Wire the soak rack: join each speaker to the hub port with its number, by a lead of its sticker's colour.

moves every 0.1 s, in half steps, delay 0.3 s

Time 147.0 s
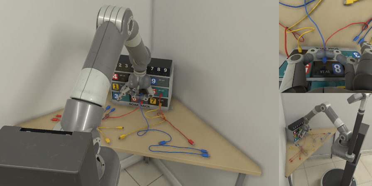C536 R499711529500599515402497520000t500488659i530611668m500507661r470612668e480577448

R500498504502498499500
R499492503502496499500i500498502m500488493r500496502
R501488502503494501500t500508495i500498502m500488492
R502486504504494500500i500498501m500487492
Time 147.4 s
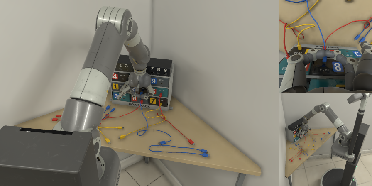C536 R499711530501599514402498519000t500489659i530610668m500507661r470611667e480578448

R503484505504496498500t500509494i500499500m500486491
R499484507504496498500t500510494i500501499r500501500
R500486509m500485490
R502490512503498501500t500511493i500502499m500484489
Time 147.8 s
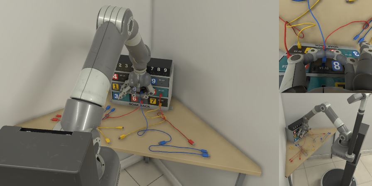C536 R499710530500599516401498515000t500488659i530607670m500507661r470608669e480576447

R502494517m500483489r500501499
R501494520502498499500m500482488
R502492521m500484489
R502492521t500508494i500501499m500487492
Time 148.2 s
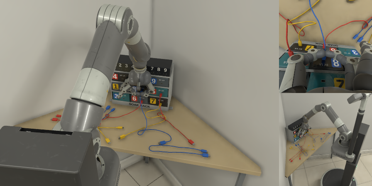C536 R499708531500599517401498514000t500489659i530609669m500507661r470610669e481576447

Rt500506496i500502498m500491495r500502499
Rt500504497i500504497m500493496r500504498
Ri500505496r500505497
R501494515t500504497i500505497m500495496r500504497
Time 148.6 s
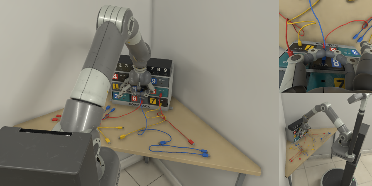C536 R499708531500599516401498513000t500489659i530610668m500507661r470610668e481577447

R500500500t500500497i500507495m500501497r500506495
R500502496t500495498i500508494m500508498r500509493
Rt500493499i500508493m500510499r500509493
R498500496t500493500i500506495m500510501
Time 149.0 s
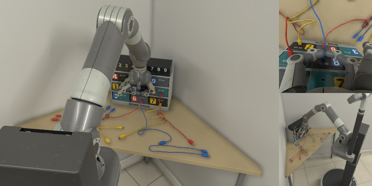C536 R499708532500598518401498513000t500487660i530617663m500508661r470616664e481576447

Rt500495500m500505501
R498500496
R499500494
R500492487
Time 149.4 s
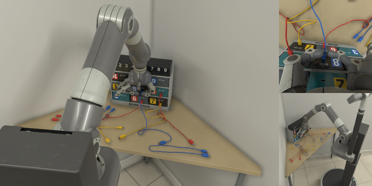C536 R499708531500598518401498513014t500480658i530624657m500518660r470624658e481576446

R501480477500502500500
R510470459498510501500
R527470440498520501500
R545476426498528501500
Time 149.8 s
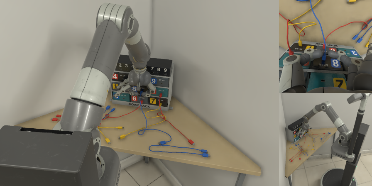C536 R499707529500598518401498513015t500479658i530625657m500518660r470624658e481575445

R559486414496538500500
R568496411494544501500
R573500411495546503500
R576504414495548503500e508486480
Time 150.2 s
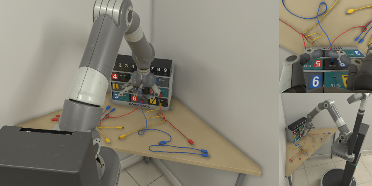C536 R508701513504599516406498534015t500479658i530625657m500518660r470624658e481564435

R578508417495550503500
R575512424496550502500
R579516426496552502500
R580520428495556503500
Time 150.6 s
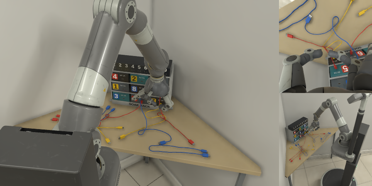C536 R525702494506599511425497566015t500479658i530625657m500518660r470624658e483561430

R579526435496558502500
R579530440497558504500
R579534444497558504500
R579536449497560504500
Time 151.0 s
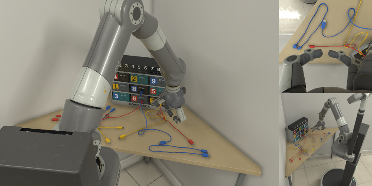C536 R542706478508600506459498591015t500479658i530625657m500518660r470624658e489563430

R577538452499558503500
R567538460499552503500
R556536465501544502500
R540534477500530500500e524534515
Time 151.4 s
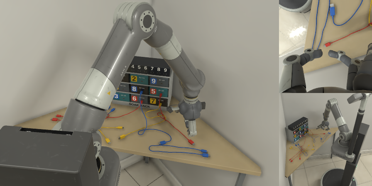C536 R559714466506600501503499600015t500479658i530625657m500518660r470624658e499571433

R522530486500518500500e516528512
R509520495500508500500e508516507
R504508498
hold
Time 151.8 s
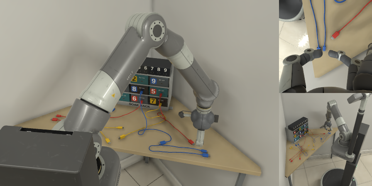C536 R569722461504600500528499596015t500479658i530625657m500518660r470624658e505579436

hold
R500520500500508500500
R502542499499516498500
R502552499499516498500
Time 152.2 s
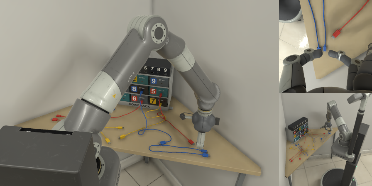C536 R569723460504600500529499596015t500479658i530625657m500518660r470624658e505580436

R503548501501512497500
R502538499502508499500
R500528500
R500518500
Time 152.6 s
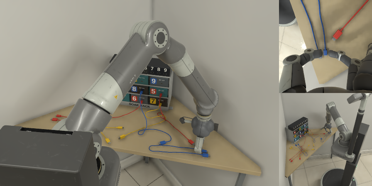C536 R570733460505600499539499592015t500479658i530625657m500518660r470624658e508587440

R500510500
hold
Rt500501500
hold
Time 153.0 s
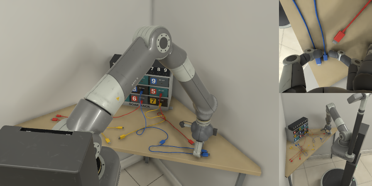C536 R570737460505600499541499591015t500479658i530625657m500518660r470624658e509590441

hold
Rt500505500m500495500
hold
hold
Rt500503500m500495500
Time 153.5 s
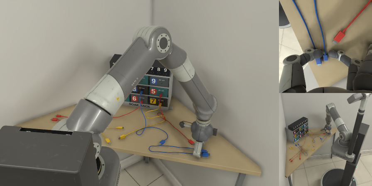C536 R570737460505600499540499591015t500480657i530625657m500518660r470624658e509590440

Rt500503501
Rt500503501m500495501
Rt500503500m500495500
Rt500504500m500495500
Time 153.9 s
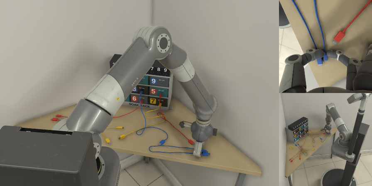C536 R570737460505600499540499591004t500484657i530625657m500512660r470624658e509590440

Rt500499500m500498500
Rt500501499i500498501m500497498r500500499
Rt500503499i500493506m500495497r500496503
Rt500503499i500493506r500494505
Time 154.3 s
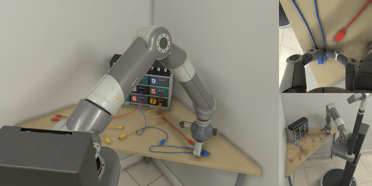C536 R570737460505600499540499591000t500487658i530625657m500508660r470624658e509590440

R500500500i500493506r500495504
R500494500t500503499i500492506m500494497r500495503
R499484498i500492506r500495504
R501474497i500492506r500496503
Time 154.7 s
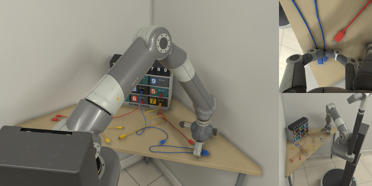C536 R570737460505600499540499591000t500487657i530620661m500507660r470617664e509590440

R500468500i500492505r500499501
R500468500i500492505r500499500
R500474500i500492505r500499501
R500488500i500492505
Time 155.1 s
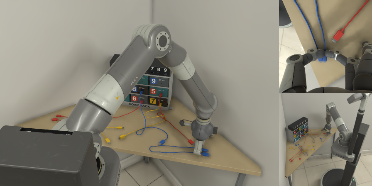C536 R570733460505600499540498592000t500487658i530611667m500507660r470609669e508587439

Ri500492504r500496502
Rr500497502
hold
R498490501t500508496i500502499m500487492
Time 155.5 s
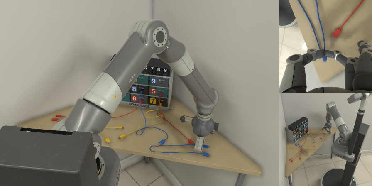C536 R570729460505600499540499591000t500487658i530602673m500507660r470609670e507584439

R496476500t500509495i500507496m500486491r500504497
R490458498499498498500i500509495m500485491r500507495
R485440497501494497500t500510494i500508495m500484490
R474422498503488496500i500506497r500503498
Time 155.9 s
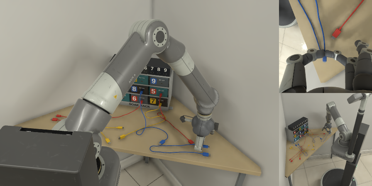C536 R570728460505600499540499591000t500487658i530598675m500507660r470606672e506583438

R461410498505480497500t500511494m500483489
R448404500507472496500e442416447
R440404502509468495500t500512493m500481488e440418439
R434408508510462497500e444424430
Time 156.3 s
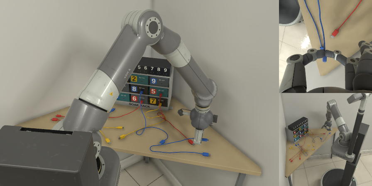C536 R565713460508600501534496594000t500487658i530608669m500507660r470612667e497569431

R430416513511456499500t500513492i500499500m500480486
R426426519509450500500m500479485
R426434526507446501500t500514491i500498501m500478485r500499500
R428446534507442501500
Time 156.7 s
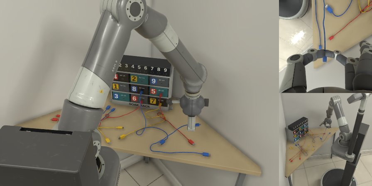C536 R552692461510599511507488599000t500488658i530609669m500507661r470611668e485552416

R430460544505438502500r500498501
R437476556503436501500t500512493m500481488r500496502
R445492568500434500500t500509494i500501499m500485490r500498501
R455510576498436496500t500507496i500503498m500488493r500501500
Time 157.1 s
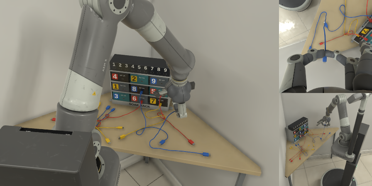C536 R535679468504598521466482592000t500488658i530607670m500507661r470610668e478545405

R466524584497440495500t500506497i500505497m500491495r500504498
R477536589496444493500t500506496i500505497m500490494r500504497
R488546592496448488500
R496548595498456488500t500505497i500504498m500493496r500503497
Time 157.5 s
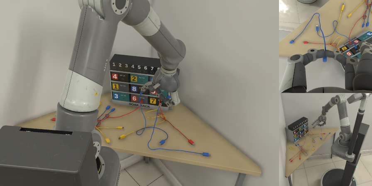C536 R524679483496598519426484565000t500488658i530608669m500507661r470610669e481548412

R500548598498464488500
R507542589500474487500i500502498m500491495r500503498
R509530577501484488500t500506496i500504497m500491494
R509516559501492493500e493538542
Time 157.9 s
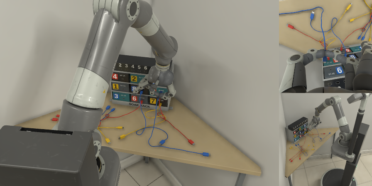C536 R522688503497599514406492534000t500488659i530614666m500507661r470612666e486560429

R509508543
R507504526m500490494
R503500510502500499500t500507496m500489493r500499501
hold
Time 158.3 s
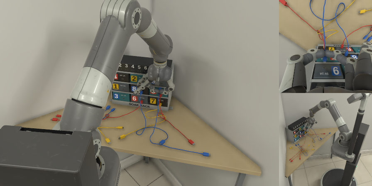C536 R523694519502599513403499523000t500488659i530617664m500507661r470615664e486569439

R499498498502500499500t500508495m500487492
hold
Rt500509494i500499500m500486491r500498501
hold
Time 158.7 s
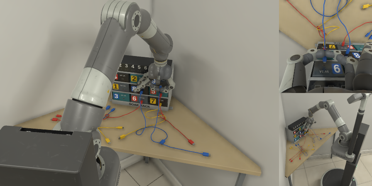C536 R524694521502599513403499523000t500488659i530619662m500507661r470614665e486570439

R501500502t500510494i500499501m500485490r500498502
R504500507i500495504m500484490r500499501
R506500511499500498500
R506500511t500511493i500498502m500483488r500498501
